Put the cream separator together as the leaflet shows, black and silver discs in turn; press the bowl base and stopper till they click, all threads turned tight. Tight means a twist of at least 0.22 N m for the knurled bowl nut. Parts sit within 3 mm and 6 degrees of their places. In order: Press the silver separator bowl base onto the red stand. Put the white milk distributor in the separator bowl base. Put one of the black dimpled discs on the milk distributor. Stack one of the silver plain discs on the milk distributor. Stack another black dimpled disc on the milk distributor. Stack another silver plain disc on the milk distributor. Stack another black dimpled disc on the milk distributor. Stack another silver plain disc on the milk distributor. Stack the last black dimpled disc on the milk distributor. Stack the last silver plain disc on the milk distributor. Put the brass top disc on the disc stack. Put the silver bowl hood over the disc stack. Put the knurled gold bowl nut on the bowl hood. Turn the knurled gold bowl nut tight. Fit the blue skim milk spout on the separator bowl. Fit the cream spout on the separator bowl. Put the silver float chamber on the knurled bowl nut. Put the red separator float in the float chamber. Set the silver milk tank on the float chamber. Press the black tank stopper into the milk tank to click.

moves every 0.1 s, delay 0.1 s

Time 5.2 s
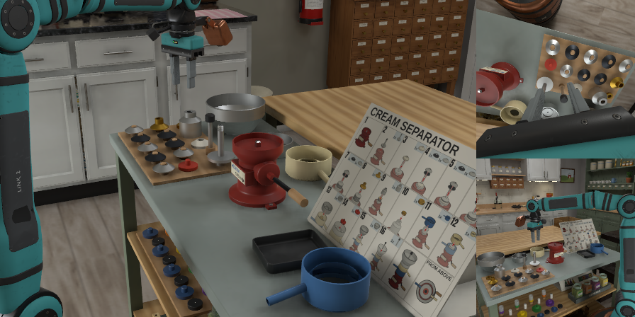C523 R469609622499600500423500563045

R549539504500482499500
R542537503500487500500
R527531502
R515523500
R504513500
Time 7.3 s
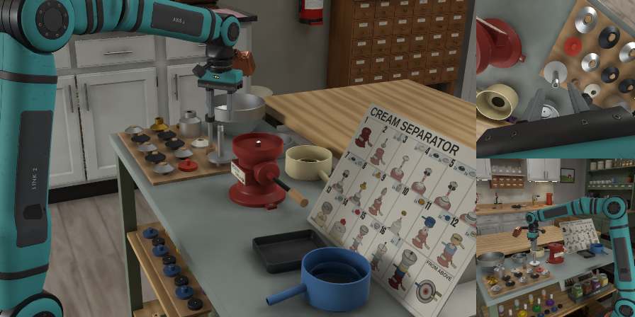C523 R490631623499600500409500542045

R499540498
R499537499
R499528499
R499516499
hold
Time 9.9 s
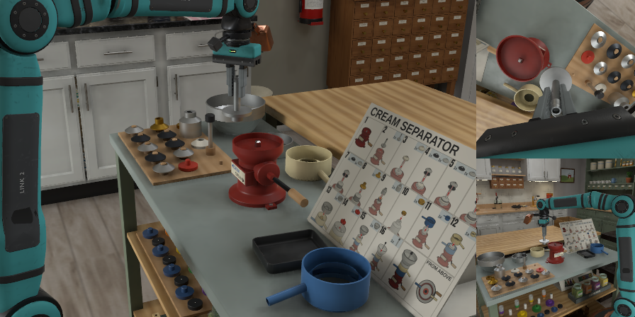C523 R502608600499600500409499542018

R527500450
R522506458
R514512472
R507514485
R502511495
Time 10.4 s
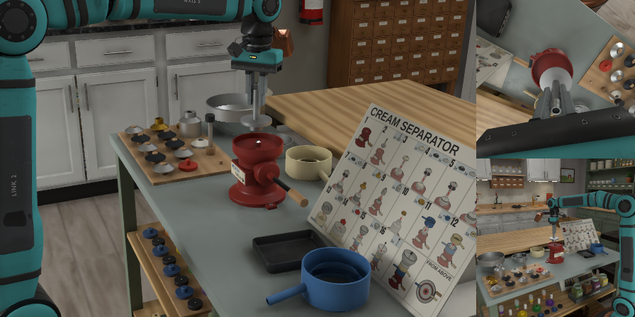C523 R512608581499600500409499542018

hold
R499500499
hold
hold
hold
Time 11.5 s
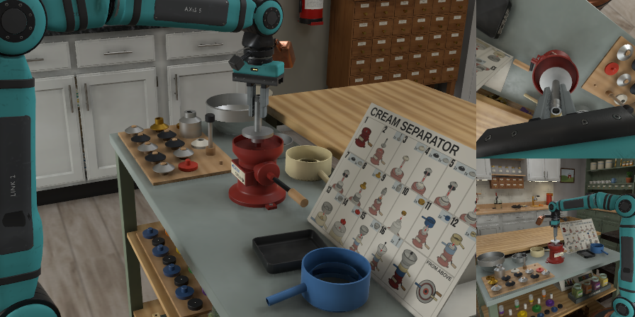C523 R513615579499600500409500542018

R499513499
R499512499
R499512499
hold
hold
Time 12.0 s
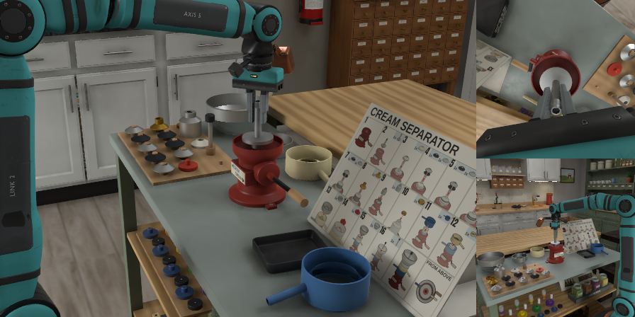C523 R513618579500600500409500542018

R499506499
R499502499
R499498499
R499495499
R499494499
hold
hold
R499495499500500500527
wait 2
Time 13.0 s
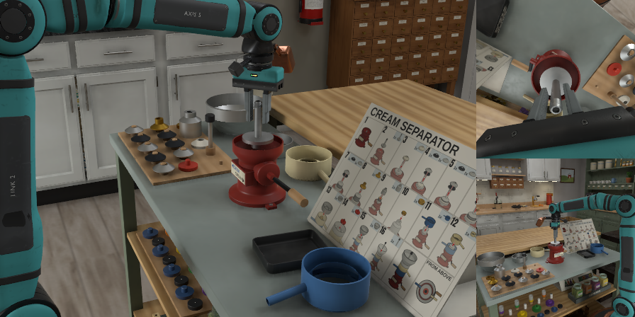C523 R513617579500600500409500542041

hold
R499498499
R499488499
R499476499500499500500
R498459502500498500500
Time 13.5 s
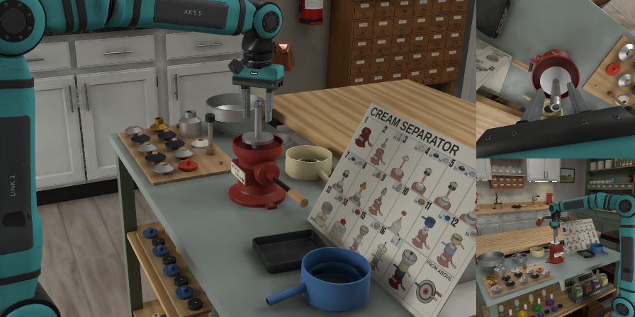C523 R513615579500600500409500542045

R495448507500495500526
R490444519500489500500
R484449530500483500500
R478462543500477500500
R474474551500474500500
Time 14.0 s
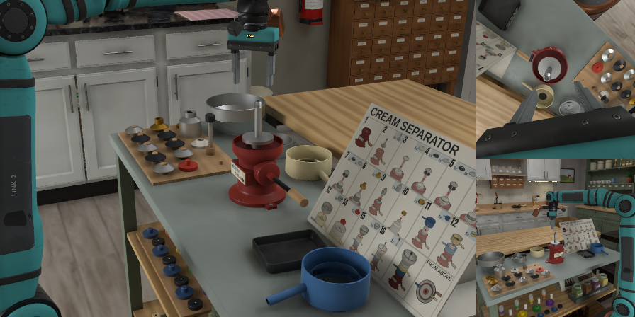C523 R509594586500600500404500529071

R471487556500471500500
R470497558500471501500
R470506558500471501500
R471512558501471501500
R472518556501471500500
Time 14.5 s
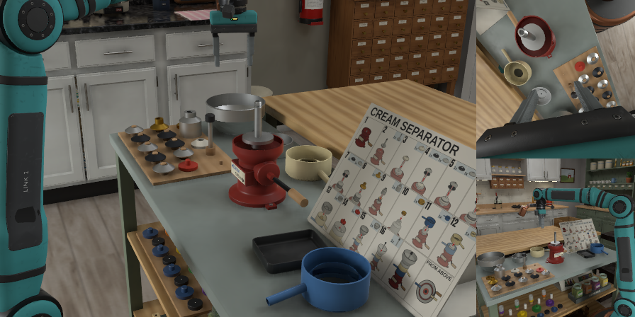C523 R498591611500600499401500487071

R472523554501471500500
R473528552501471500500
R474532551500471501500
R475536548500471501500
R476540546500471501500
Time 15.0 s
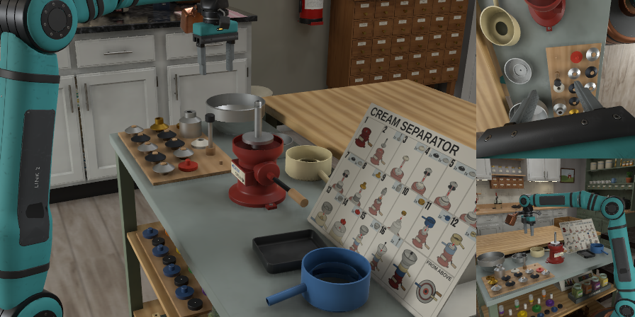C523 R488601632500600500414500449071

R478544542501471500500
R480547539501471500500
R482551534501471500500
R484554530501471501500
R487557524501474501500
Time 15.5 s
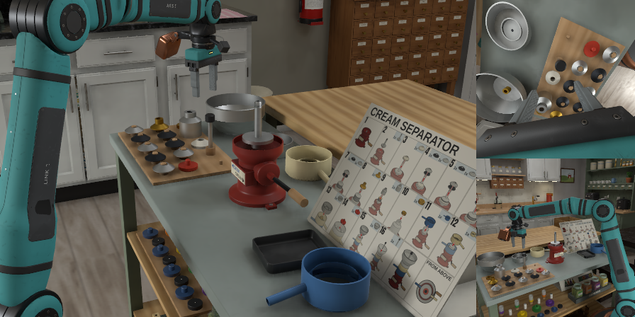C523 R478623652500600499448500415071

R490559519500477501500
R492556512500483500500
R495550507500489500500
R497538502
R499526500
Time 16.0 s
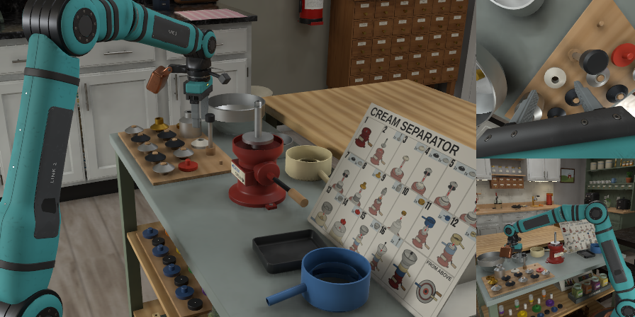C523 R474647659500600499474499403071

R499514499
hold
hold
hold
R499510499
R500521499
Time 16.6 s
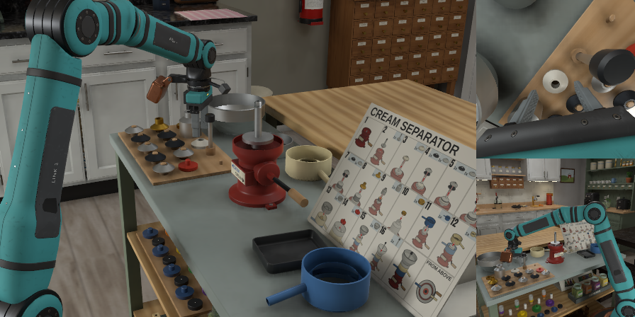C523 R474653659500600500474500403071

R500527499
R500523499
R499513499
R499506499
hold
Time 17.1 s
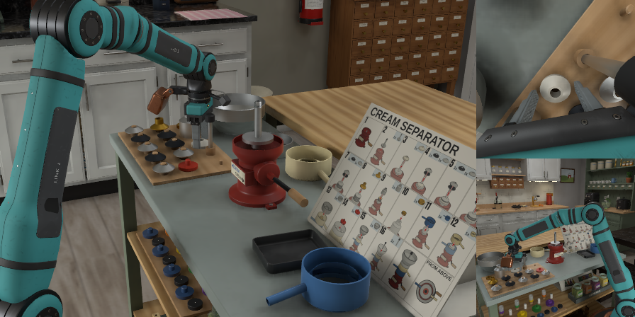C523 R474662659500600499474499403071

R499499499501500500460
R499498499501500500460
R500498499500500500460
R500498499500500500490
R500499499500500500490
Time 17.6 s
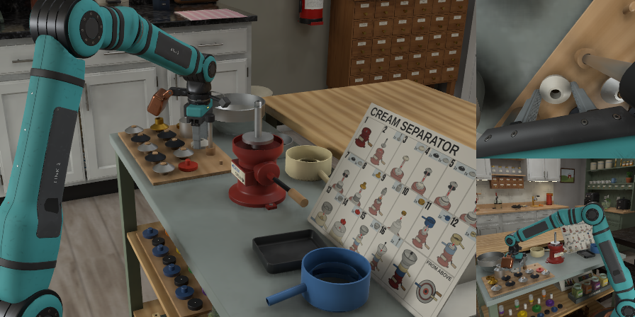C523 R474663659500600500474500403058

R499498499500500500490
R499498499
hold
hold
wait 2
R500491499
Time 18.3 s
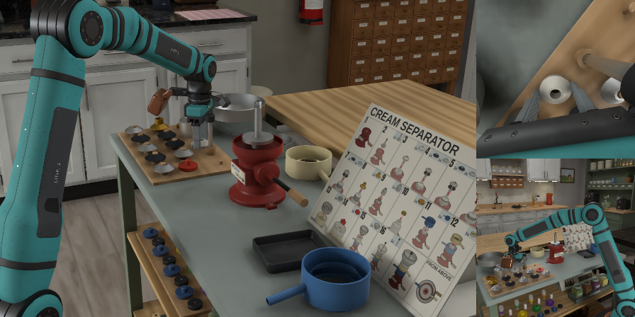C523 R474663659500600500474500403058

R500481499
R500464499
R499450499
R500439497
R502434494
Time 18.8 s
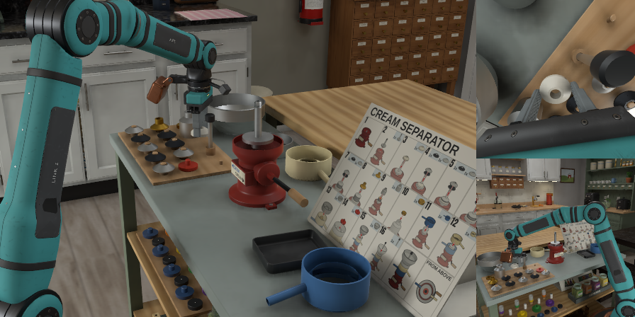C523 R474651659500600500474500403058

R506435485
R511439477
R515444466
R519449460
R521455454
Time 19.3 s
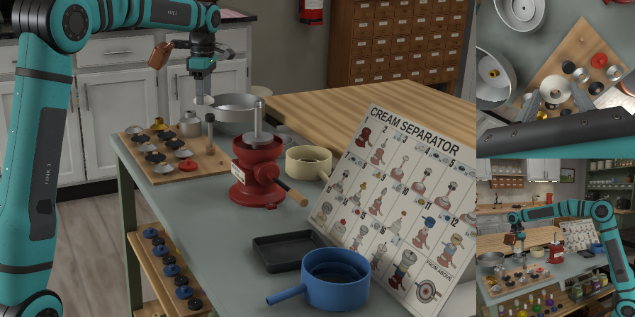C523 R478624651499600500474500403058

R524460451
R525465448
R526469446
R526473444
R527475443
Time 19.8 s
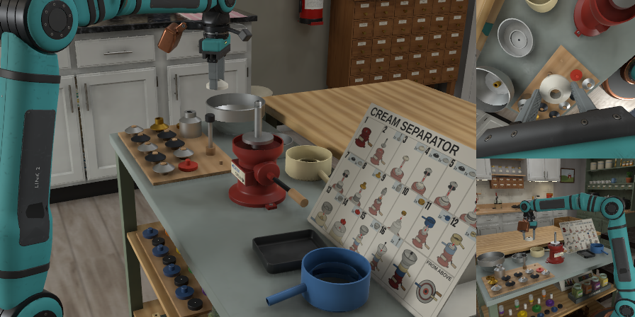C523 R489609629499600500474500403058

R527479442
R528481441
R528484441
R529485440
R529489440
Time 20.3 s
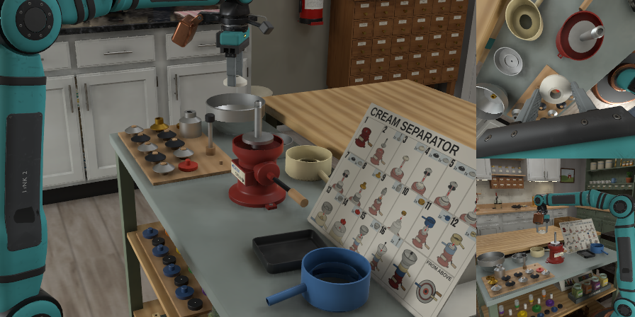C523 R501600604499600500474500403058

R528492440
R525498447
R521503455
R514509471
R507512484
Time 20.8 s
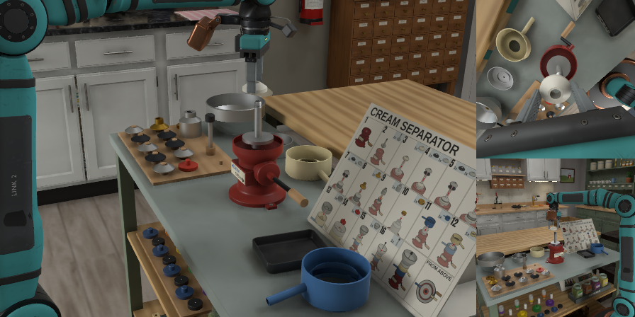C523 R512599582499600500474500403058

R502510495
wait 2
R499499499
hold
R499500499
R499505499
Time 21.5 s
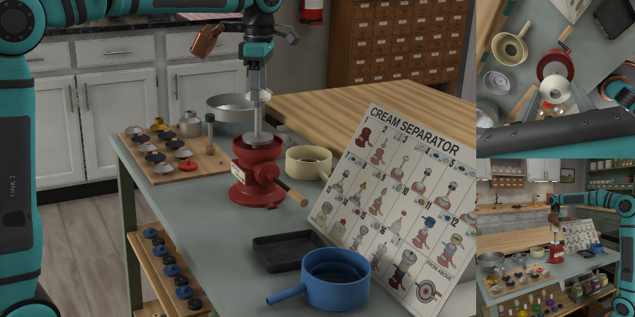C523 R513602579500600500474500403058

R499513499
R499525499
R499535499
R499542499
R499544499
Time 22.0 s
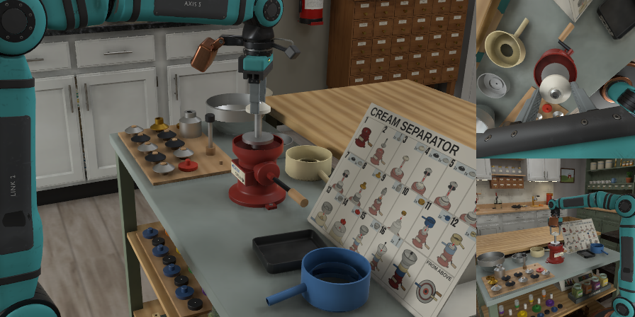C523 R513612579500600500474499403058

R499538499
R499528499
R499515499
hold
hold
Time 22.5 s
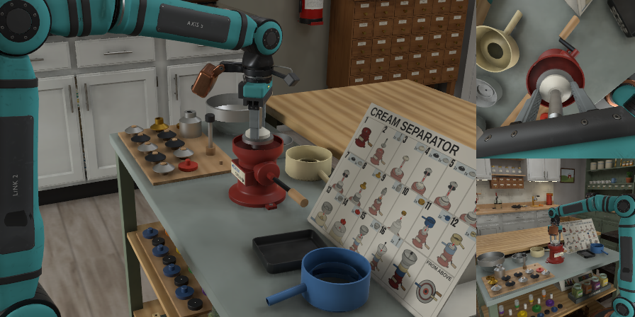C523 R513626579500600500474500403058

hold
R499499499500500500512
hold
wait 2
R499497499
R495487501
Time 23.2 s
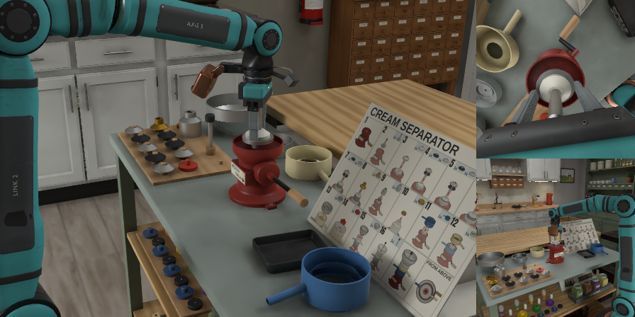C523 R513626579500600500474500403070

R489478506
R475476516
R461482525
R450494533500501500500
R447503535501502500500
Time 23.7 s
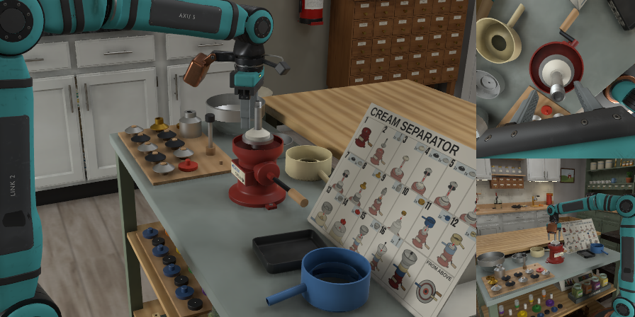C523 R506619584500600500474499403070

R447511535501502500500
R447515534501502500500
R447518534
R448520534
R449522534501501501500
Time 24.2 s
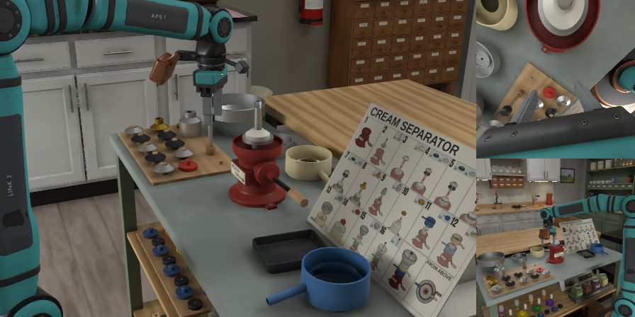C523 R483623600501600499471500404070

R449524533501502501500
R449525533
R449526532500502500500
R451529532
R453530531
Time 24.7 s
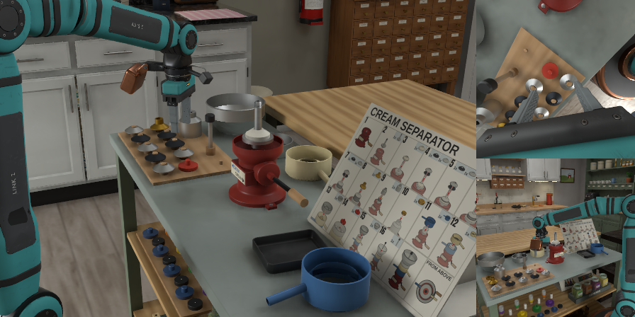C523 R462634615501600500469500405070

R458531528501501501500
R465529522
R477525514
R488520507
R495512502
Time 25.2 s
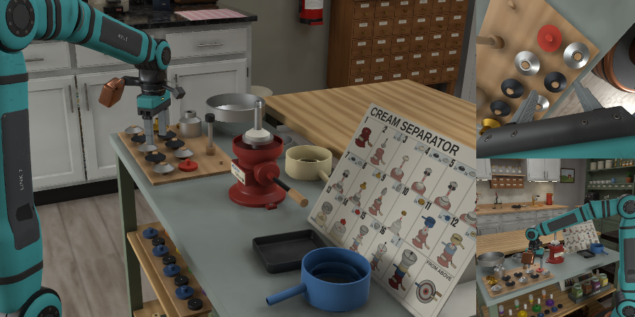C523 R445647626500600499468500405070

hold
hold
hold
R500511499
R499522499
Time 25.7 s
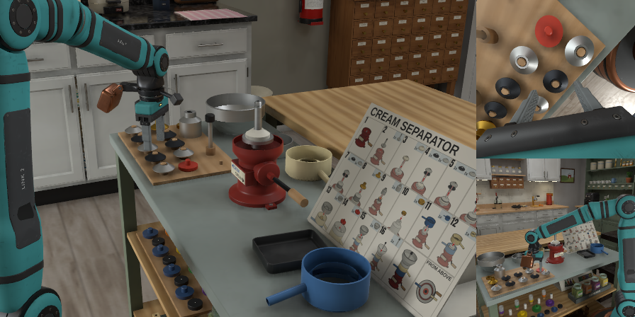C523 R444650627500600500468500405070

R499529499
R499525499
R500514499
R500506499
R499500499
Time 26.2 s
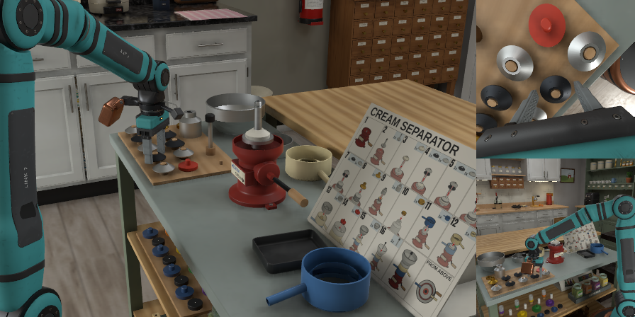C523 R444660627500600500468500405070

R499499499500500500460
R499498499500500500460
R500498499500500500460
R500498499500500500490
R499499499500500500490
R499499499500500500490
hold
